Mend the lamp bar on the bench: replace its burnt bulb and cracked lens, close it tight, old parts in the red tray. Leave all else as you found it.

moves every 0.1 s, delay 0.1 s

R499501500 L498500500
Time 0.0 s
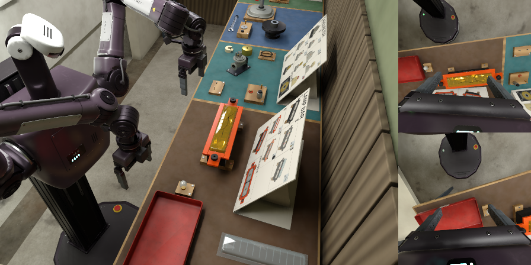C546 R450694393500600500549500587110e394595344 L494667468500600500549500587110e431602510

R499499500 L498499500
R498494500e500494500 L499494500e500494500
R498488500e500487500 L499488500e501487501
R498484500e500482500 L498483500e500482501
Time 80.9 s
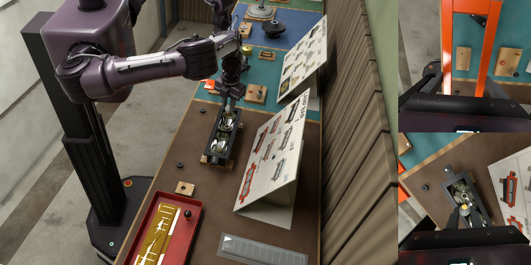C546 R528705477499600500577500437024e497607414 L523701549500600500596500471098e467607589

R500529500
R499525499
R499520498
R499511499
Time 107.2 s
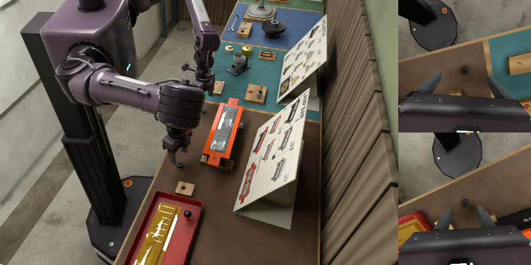C546 R480723433500600500558500581058e488609374 L504723510500600500559500581110e488619573

R500519500 L499519499501500499460
R499522499 L499522499500500499460
R499521499 L499521500
R499519500 L499519501500500500460
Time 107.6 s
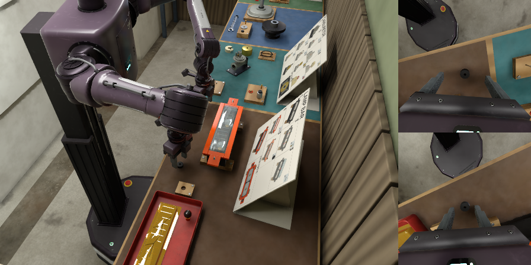C546 R480731433500600500558500581041e489614376 L504731510500600500559499581092e490623571

R499516500500500500500 L499516500500500500460
R499509500 L499510499500500500470
L499503499
hold
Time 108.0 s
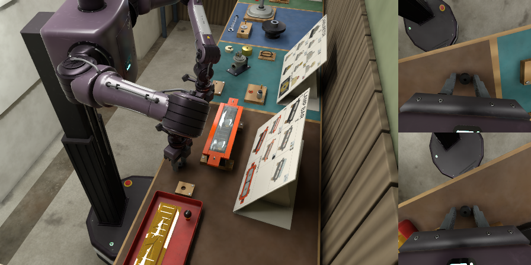C546 R480736433500600500558500581041e490619377 L504736510500600500558500581040e491626570

hold
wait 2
R499501500500500500477 L499501500500500500478
hold
hold
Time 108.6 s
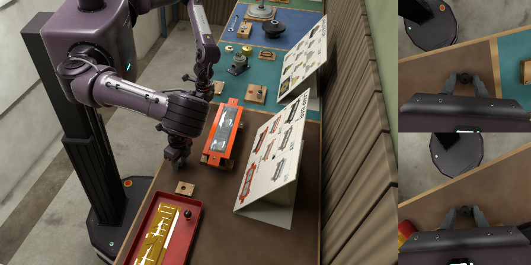C546 R480736433500600500558500581041e490619377 L504736510500600500558500581040e491626570

hold
hold
hold
R499495500 L499498500500500500493
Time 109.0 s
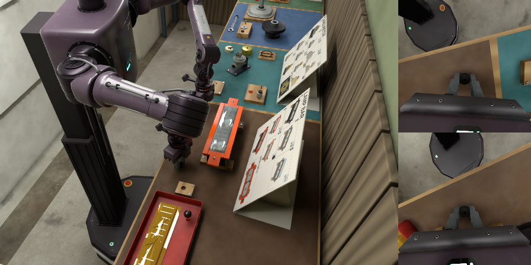C546 R480736433500600500558500581023e490619377 L504736510500600500558500581024e491626570

R499485500500500500493 L499493500500499500504
R499471500500500500504 L499485500500496500500e499490502
R499457499 L499475499500491500500
R502451498500499500500 L500465500500486500500
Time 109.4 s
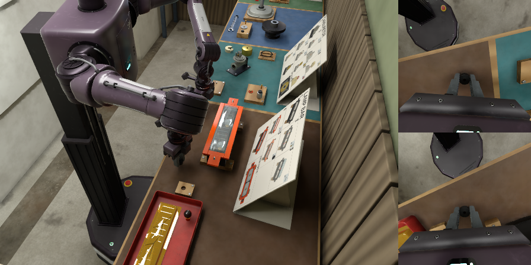C546 R480729433500600500558500581023e489613375 L504733510500600500556500583023e490624571

R508453497 L500456500500483500500
R519461494 L505454498500480500500
R531473490 L514459495500478500500e501481497
R541485488 L525469492501478500500
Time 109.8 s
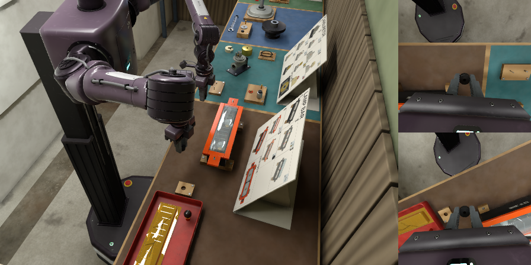C546 R484708432500600500557499582023e482599369 L505714510501600500533500594024e487617575

R547494486500499500500e496493499 L536481489501479500500
R545500487 L541491487500480501500e518487476
R537503489 L543497487500482500500e518488475
R525507492 L539501488500485499500e516496476
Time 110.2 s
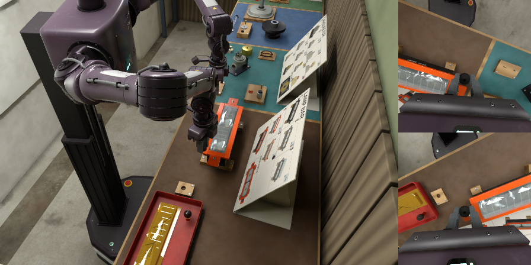C546 R504704426500600500557500582023e480596367 L520704505499600500500500600024e492610568

R514513496 L530504491500488499500
R505514498 L521508494500492499500
L511513497500496499500
L503513499
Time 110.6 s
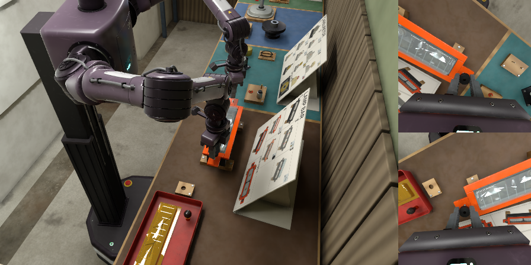C546 R512709423500600500557500582023e482599369 L535706501500600500481500598024e498611559

hold
L499502500
hold
hold
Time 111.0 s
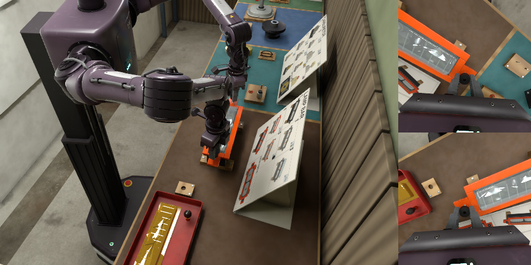C546 R512709423500600500557500582023e482599369 L536709500500600500480500598024e499612558

hold
hold
L499500501
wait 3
R499502500 L498502500
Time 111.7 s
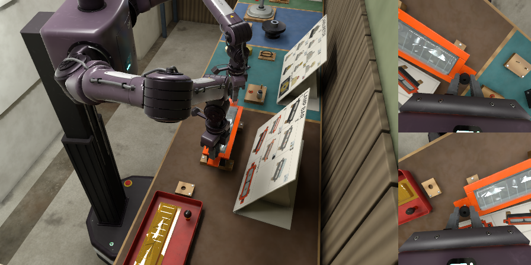C546 R512709423500600500557500582023e482599369 L536709501500600500481500598024e499612558

R499504501 L498504500499499500500
R499506501 L499506500
R499507500 L500506500
R499506500 L499506500
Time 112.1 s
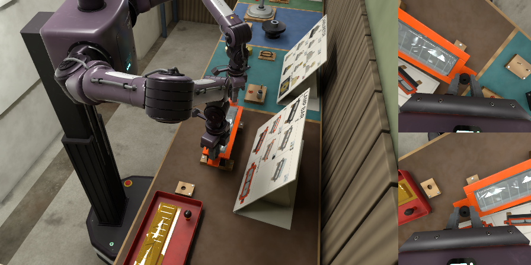C546 R512711423500600500557500582023e482599369 L536711501500600500480500598024e499613558

R499506500 L499506500
R499505500 L499505500
hold
L499502500500500500500
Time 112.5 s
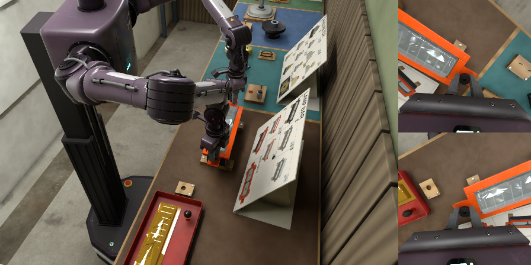C546 R512713423500600500557500582023e483601370 L536713501500600500480500598024e499614558

hold
hold
R500501500500525500500 L499502500500525500500
R500501500500550500500 L499502500500550500500e502488494
R500501500500557500500 L499502500500558500500
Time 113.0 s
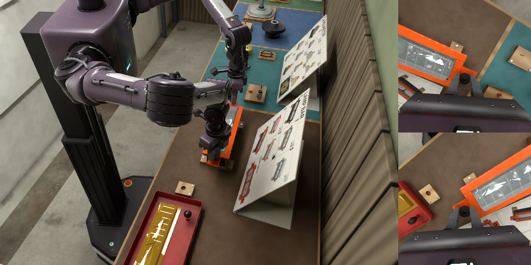C546 R512713423500600500576500564023e483602369 L536713501500600500506500600024e499614557

R500501500500558500500 L499502500500558500500
R500501500500558500500e499511496 L499502500500559500500e502488493
R500501500500558500500 L499502500500559500500
R499501500500558500500 L499502500500559500500
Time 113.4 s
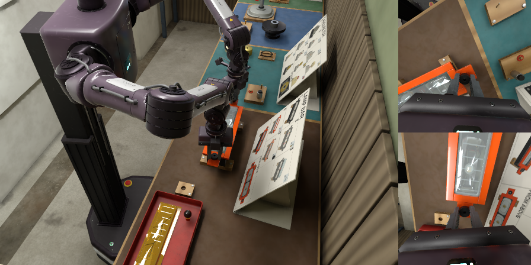C546 R512713423500600500598500481023e482607366 L536713501500600500582500558024e500608555

R499501500500558500500 L499502500500558500500
R499501500500558500500e499509497 L499502500499558500500e500496498
R499501500500558500500 L499502500499559500500e500502501
R499501500500558500500 L499502500500559500500e501503499
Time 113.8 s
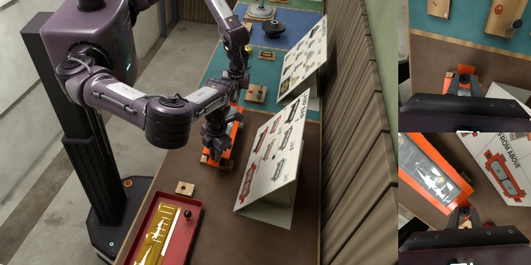C546 R512713423500600500547500412023e481612364 L536713501500600500596500473024e500604553

R499501500500558500500 L499502500499558500500e500502501
R499501500500558500500 L499502500499559500500e500502501
R499501500500558500500 L499502500499559500500
R499501500500558500500e500505499 L499502500499558500500e500502501
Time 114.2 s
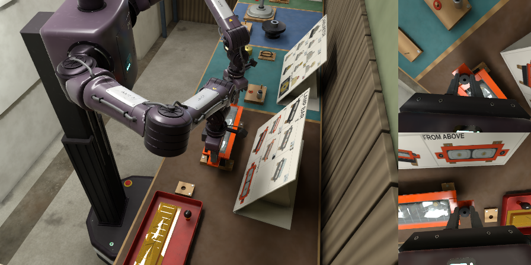C546 R512713423500600500460500408023e480616363 L536713501500600500538500408024e500605553

R499501500500558500500e501498501 L499502500499558500500e500506503
R499501500500559500500 L499502500499559500500
R499501500500559500500e500500501 L499502500499559500500e500498499
R499501501500558500500e501497502 L499502500499558500500e500502501
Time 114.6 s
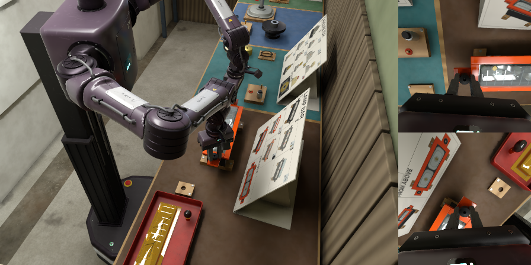C546 R512713423500600500403500475023e480618362 L536713501500600500451500413024e500604552

R499501501500558500500 L499502500499558500500e500503501
R499501501500558500500e501500501 L499502500499558500500e500500500
R499501501500558500500e501497501 L499502500499558500500e500502501
R499501501500558500500 L499502500499559500500e500501500
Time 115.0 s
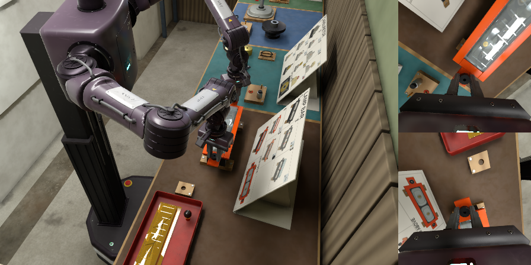C546 R512713423500600500420500560023e480618363 L536713501500600500401500483024e500604553

R499501501500558500500e501500501 L499502500499558501500e500502501
R499501501500558500500e501498501 L499502500500558501500
R499501501500554500500 L499502500500554500500
R499501501500533500500 L499502500500534500500
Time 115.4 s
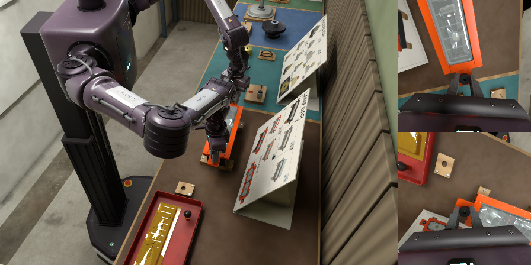C546 R512713423500600500495500600023e480617363 L536713501500600500425500566024e500603552

R500501500500511500500
hold
hold
R500501500500500500510 L499502501500500500510
R499501500500500500509 L499502500500500500509
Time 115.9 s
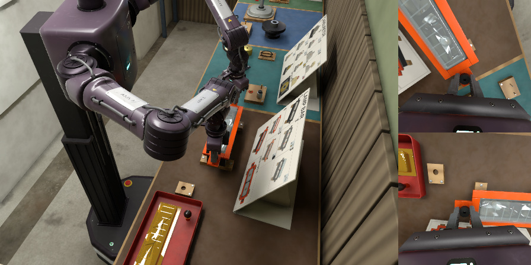C546 R512713423500600500515500599023e480619362 L536713501500600500439500579024e500601551

hold
hold
hold
hold
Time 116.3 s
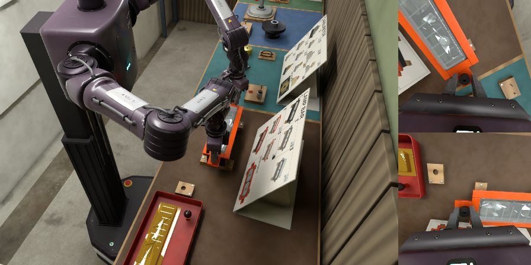C546 R512713423500600500515500599023e480619362 L536713501500600500439500579033e500602551

hold
hold
hold
L499500501
R499501501500487500500 L499500501500486500500
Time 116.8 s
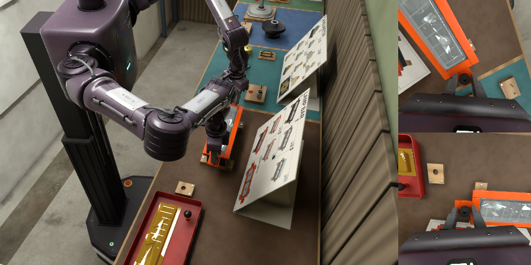C546 R512713423500600500515500599032e480619362 L536713501500600500439500579033e500602551

R500501501500463500500e503492504 L499500500500463500500
R500501500500447499500 L499501500500447500500
R499500499500443500500 L499501500500443500500
R499500500500442500500e502489503 L499500500500442500500
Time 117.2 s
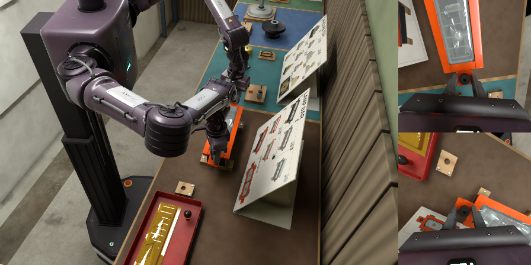C546 R512713423500600500466500594032e480617363 L536713501500600500409500541033e500605553

R499501500500442500500 L499501500500442500500
R499501500500442500500 L499501500500442500500
R499500500500442500500e502490504 L499501500500442500500
R499500500500442500500 L499501500500442500500
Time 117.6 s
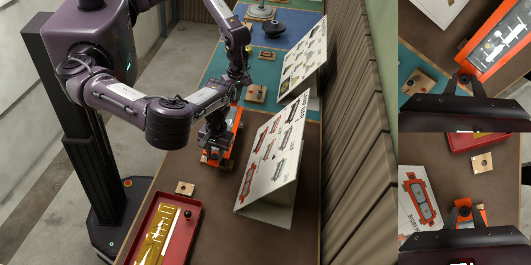C546 R512713423500600500406500533032e481613364 L536713501500600500411500455033e499612556

R499500500500442500500e503487507 L499501500501442500500
R499501500500442500500 L499500500501442500500
R499501500500442499500 L499500500500443500500e499507502
R499501500500442500500 L498501500500443500500e500499500
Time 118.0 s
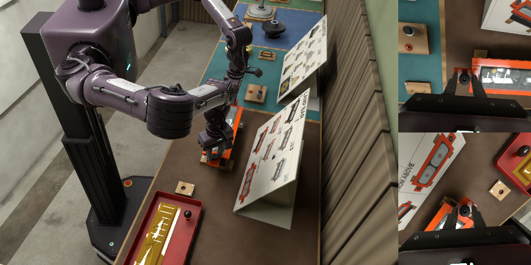C546 R512713423500600500415500447032e482607367 L536713501500600500480500402033e499617558

R499500500500442500500 L499501499500442500500
R499500500500442500500e500495501 L499500499500442500500e501499498
R499500500500443500500 L499500500501442500500
R499501500500443500500e501498502 L499500500501442500500e501499498
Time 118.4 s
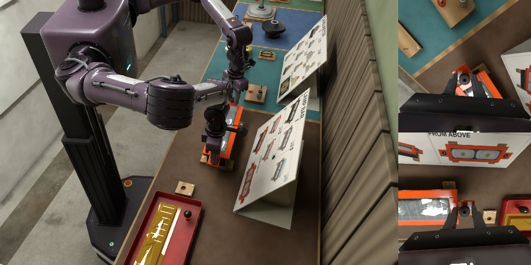C546 R512713423500600500489500401032e483603369 L536713501500600499564500423033e499617558

R499501500500442500500e500500500 L499501501500442500500e502498499
R499501500500442500500e500501499 L499500500500442500500e500501500
R499501500500442500500e500500500 L498501500500442500500e501500499
R499500500500442500500 L499501500500442500500
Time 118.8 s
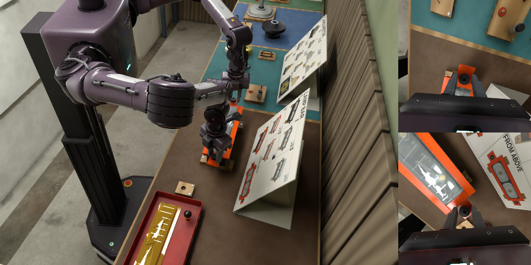C546 R512713423500600500570500429032e483603369 L536713501500600500600500501033e499617558

R499500500500442500500e500500500 L499500499500442500500e501499498
R499501500500442500500 L499501500500442500500
R499501500500442500500e500503499 L499500500500442500500e501497498
R499500500500455500500 L499501501500455501500
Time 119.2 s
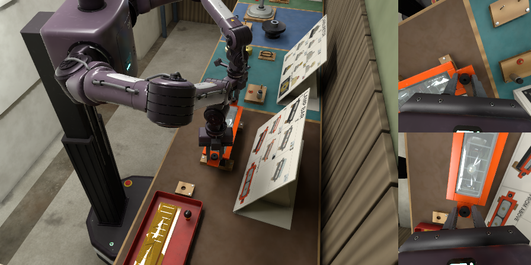C546 R512713423500600500599500510032e483602369 L536713501500600500562500579033e499618559

R499501500500479500500 L499500500500479500500
hold
hold
hold
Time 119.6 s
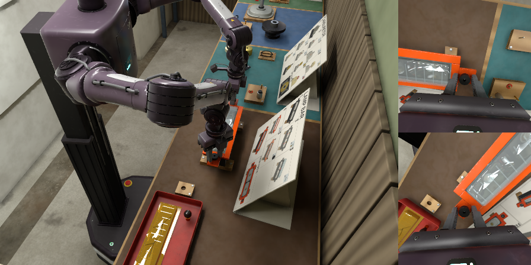C546 R512713423500600500587500550032e483602369 L535713501500600500524500597033e499617558

R499500499500500500487 L500501500500500500487
hold
hold
hold
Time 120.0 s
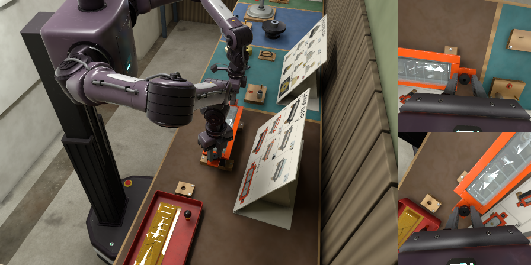C546 R512713423500600500587500550024e483602369 L536713501500600500524500597033e499617558

R499501501
hold
R499501501500514500494 L499500500500514500500
R499501501500537500500 L499500500500538500494e502489496
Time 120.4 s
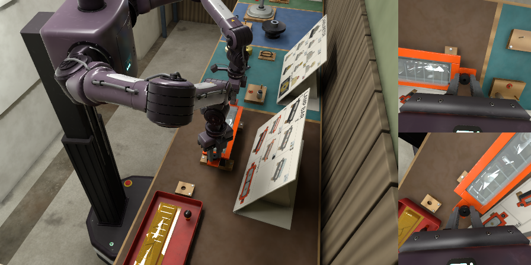C546 R512713423500600500588500547024e483602369 L536713501500600500527500596024e499617558

R499501501500553500500 L499500500500553500500
R499501501501558500500 L499500500500557500500
R499501501501559499500 L499500500499558500500e501489496
R499501501500558500500 L499500500499558500500
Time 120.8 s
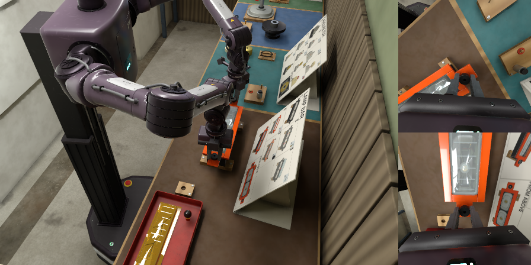C546 R512713423500600500595500470024e482607367 L536713501500600500588500548024e499613557

R499501501500558500500 L499500500500558500500e502486492
R499501501500558499500 L499500500500558499500
R499501501500558499500e499508497 L499500500500558499500
R499501501500558500500 L499500500500558500500
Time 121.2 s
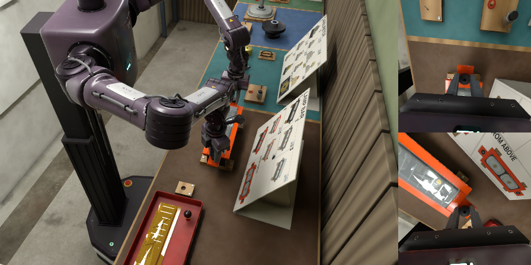C546 R512713423500600500536500407024e481612364 L536713501500600500592500461024e500607554

R500501500500558500500 L499500500499558500500e500496498
R500501500500558500500 L499500500499558500500e500502500
R500501500500558500500 L499500500499558500500
R499501500500558500500e499507499 L499500500499558499500e500500500
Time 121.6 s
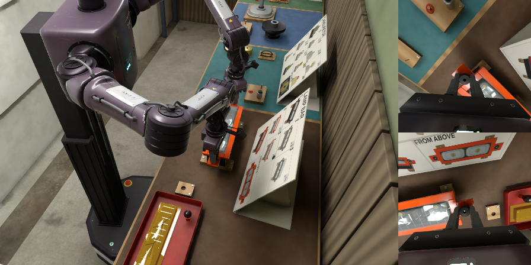C546 R512713423500600500450500414024e481617363 L536713501499600500527500404024e500605553

R499501500500558500500e501497501 L499500500499558499500e500503501
R499501500500558500500 L499500500499558500500e500503501
R499501500500558500500e500503500 L499500500500558500500e500504502
R499501500500558500500e501498502 L499500500500558500500e500503502
